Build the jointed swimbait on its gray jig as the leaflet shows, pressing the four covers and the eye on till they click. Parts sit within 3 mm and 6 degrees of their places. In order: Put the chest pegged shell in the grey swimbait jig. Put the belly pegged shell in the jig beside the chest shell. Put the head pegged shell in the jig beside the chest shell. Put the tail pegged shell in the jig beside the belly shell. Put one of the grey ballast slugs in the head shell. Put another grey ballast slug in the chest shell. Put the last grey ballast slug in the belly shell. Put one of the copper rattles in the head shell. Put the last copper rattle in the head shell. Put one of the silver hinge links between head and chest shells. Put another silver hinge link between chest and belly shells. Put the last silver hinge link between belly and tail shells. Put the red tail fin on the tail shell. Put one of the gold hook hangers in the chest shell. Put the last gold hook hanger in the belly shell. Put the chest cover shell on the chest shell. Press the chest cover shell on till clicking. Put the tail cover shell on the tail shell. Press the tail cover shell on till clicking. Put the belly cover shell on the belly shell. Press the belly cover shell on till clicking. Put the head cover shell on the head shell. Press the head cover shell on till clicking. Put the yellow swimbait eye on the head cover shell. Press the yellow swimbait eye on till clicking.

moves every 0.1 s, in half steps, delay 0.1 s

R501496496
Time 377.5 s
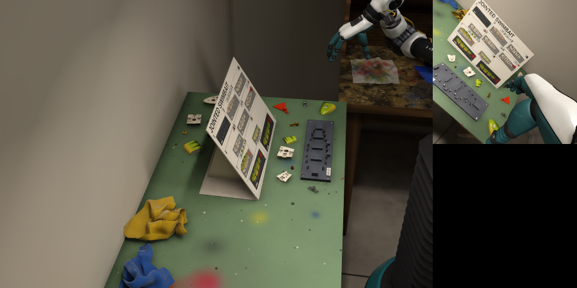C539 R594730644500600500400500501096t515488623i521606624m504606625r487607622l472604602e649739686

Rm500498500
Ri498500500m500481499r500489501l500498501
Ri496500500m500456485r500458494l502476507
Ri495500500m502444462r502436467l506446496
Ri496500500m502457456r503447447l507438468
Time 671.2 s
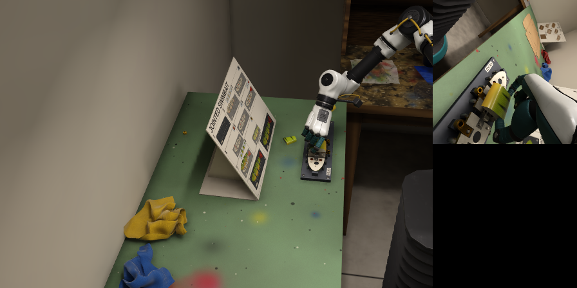C539 R561794609465594506482499402030t516517611i516576611m506546562r490543556l478542551e642701637

R501506499
R501504499
R503502497
R503502497
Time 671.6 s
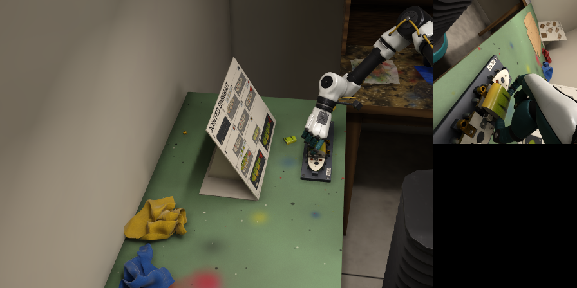C539 R561796609465593506482500402030t516517611i516576611m506546562r490543556l478542551e642702637

R501502499
R500502497
R500502497
R503502497
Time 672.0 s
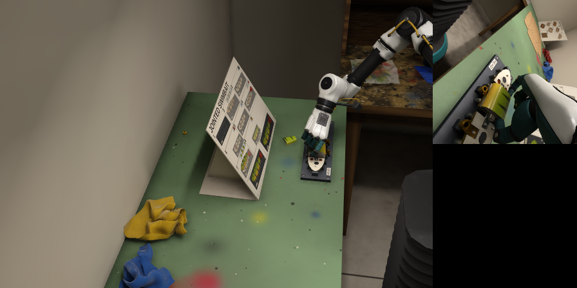C539 R561797609465593506482500402030t516517611i516576611m506546562r490543556l478542551e641702637

R503500497
hold
R501496499
hold
hold
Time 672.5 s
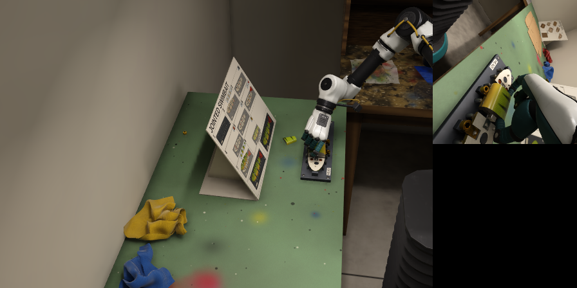C539 R561797609465593506482500402029t516517611i516577611m506546562r490543556l478542551e640702637

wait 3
Rt501507498i501493498
Rt500502499i500497499
Rt500499502i500501502
Rt500499504i500502505
hold
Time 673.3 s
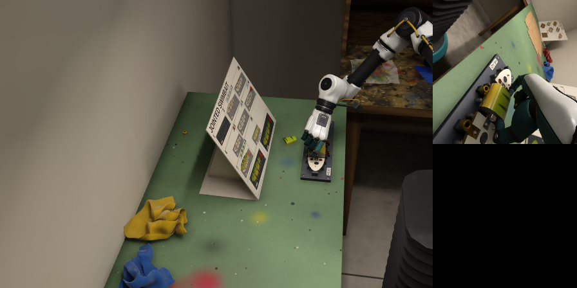C539 R561797609465593506482500402032t515515613i516578613m506546562r490543556l478542551e641702637

Rt500499503
Rt499499502
R501494499
R501488499t500499501
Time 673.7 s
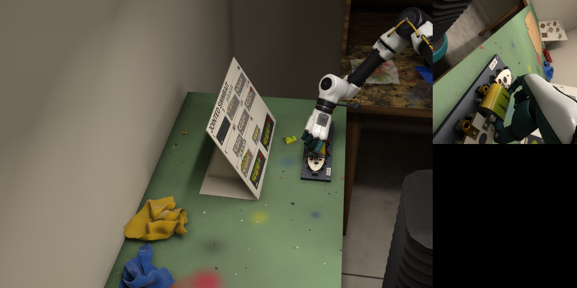C539 R561797609465593506482500402033t515514616i516579616m506546562r490543556l478542551e641702637

R501480499
R503472497t501500500
R503466497
R501466499t500499499i499502500m500499503r500499502l500499502
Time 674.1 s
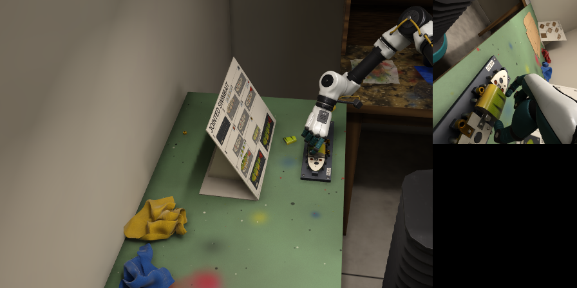C539 R562792609465593506482500402033t515514616i516579616m506546562r490543556l478542551e644701637

R501478499t500497499i499503500m500499506r500499504l500499503
Ri499504500r500497505l501498506
Rt500497500m500500506r500499506l500499504
Rt500498500i500502500m500500505l500500503
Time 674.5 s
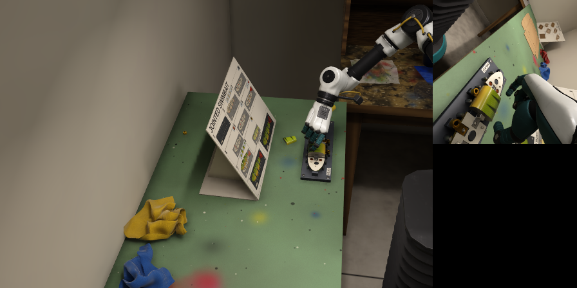C539 R562790609465593506482500402037t515512615i515583616m506544569r490540561l478540556e645701637

R500496497499500499500t500502495i500496492m500499506r500500505l501499504
R504498496498500490500t501511491i501489492r500500503l501499503
R507500496498500482500i501489493
R507502496497500477500t501509495i501490498
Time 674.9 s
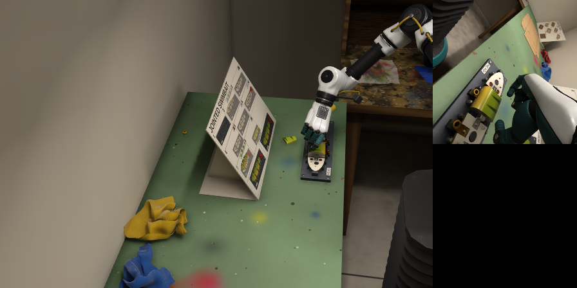C539 R562790609471596505482500402024t516519608i516574608m506543574r490540566l479539559e642699636

R507502496495500476500t501507498i501488499
R507502496495500476500t502508500i501495500
R507502496497500477500t501507500i501495500
R507504496497500480500t501507500i501497500
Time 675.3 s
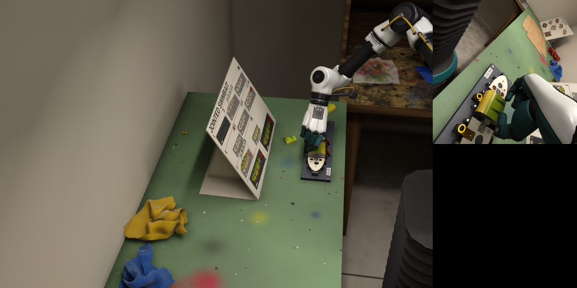C539 R564792608488599502482500402012t518528607i518565608m506543574r490540566l479539559e632695633

R507504496497500483500t499498499i500495498m500500499
R507506496497500483500t500495500i500498500m499500500
R504504496498500487500t500501500m499500500
Rt501503500m500500501
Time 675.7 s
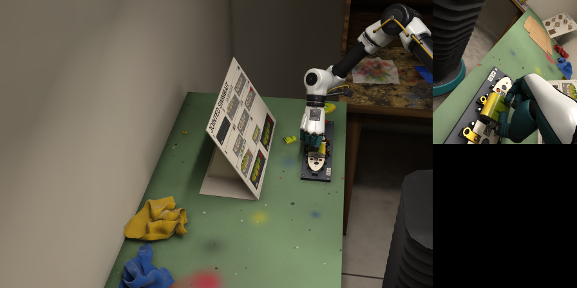C539 R565794608500600500482500402011t517527606i518562608m506543574r490540566l479539559e626694630

Rt500504500
Rt500503498i500496498m501500500
R501496499t501510495i502489494m500500497r500500497l500501498
Rt500503499i500497499m500500499r500500499l501500500
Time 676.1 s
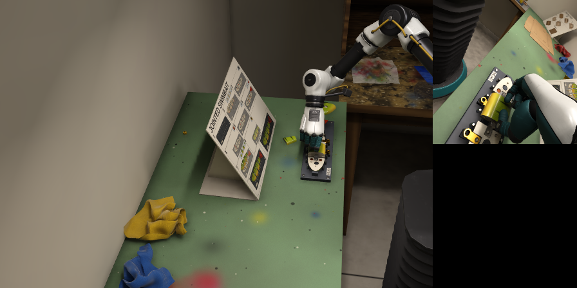C539 R565794608500600500481500402003t518533605i519558606m507543574r490540566l479539559e626694630

Rt500499502i499504502r500500501l500500501
Rm500500502r500500502l500500501
R503500497
R503504497
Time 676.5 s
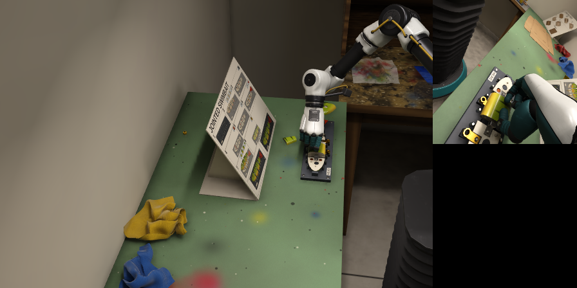C539 R565794608500600500482500402005t518533606i518562608m506543574r490540566l478539559e626694630

R501508499
R501508499
R501508499
R501510499
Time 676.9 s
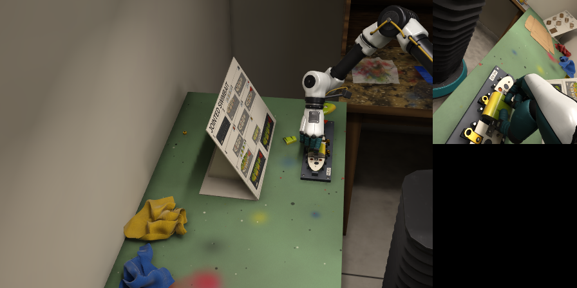C539 R565795608500600499481499402005t518533606i518562607m506543574r490540566l478539559e625695630

R501514499
R501518499i500500501
R501522499
R503524500t500498502i500500502
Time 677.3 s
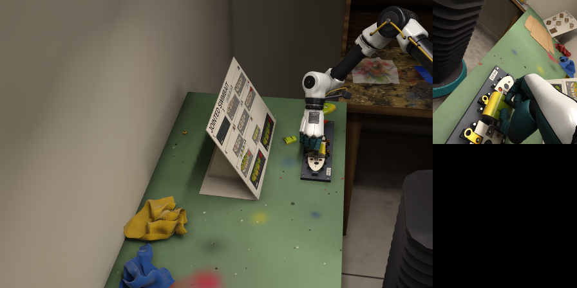C539 R565796607500600499481499402004t518533605i518561606m506543574r490540566l478539559e624695629

R503526500i500502502
R500498500t500502501i500498501m500500499r500500499
Rt500506499i500495499m500500497r500500497l501500497
Rt501508497i501493498
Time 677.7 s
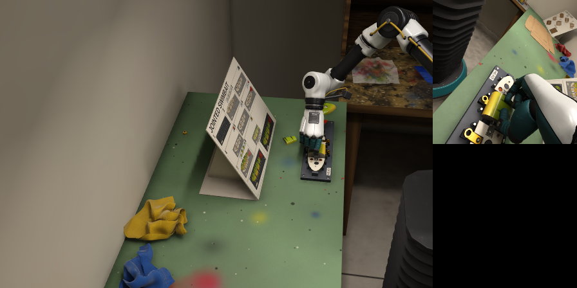C539 R565796608500600499481499402002t518535605i518560606m506543573r490540565l479539559e624695630

Rt501507497i501493498m500500497r500500497
Rm500500497r500500497l501500498
Rm500500497l501500498
R507492498t499486505i498514504m500500502r500500502l500500502
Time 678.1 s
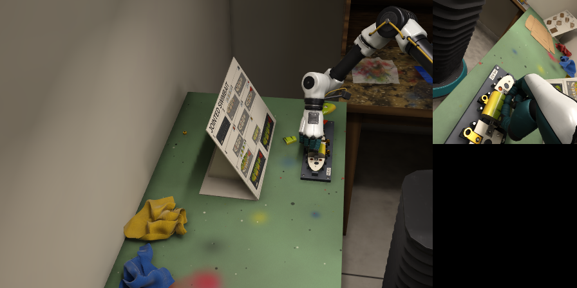C539 R565796608500600500482500402000t519541603i519554604m507543569r490540562l479540555e624695630

R510482498i497517504m500499504r500500502l500500502
R507472498501498501500i498513503r500500502
R503466497t499495500i499503500m500501503r500500502l500500502
R503464497i500498500
